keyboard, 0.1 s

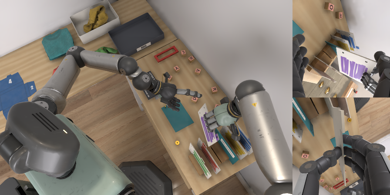R 135 838 294, -38 93 2, -91 -37 -20, 0, tips 0 -6 144, 23 8 146, 0 8 146, -23 8 146. L 46 874 423, 76 64 -12, 63 -77 -8, 123, tips 0 71 145, 23 -70 147, 0 -70 147, -23 -70 147. Base. Camera 1892, -14 88 45, 99 15 0

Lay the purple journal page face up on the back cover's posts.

R> a3 f2 w6 e2 j3 L> x1
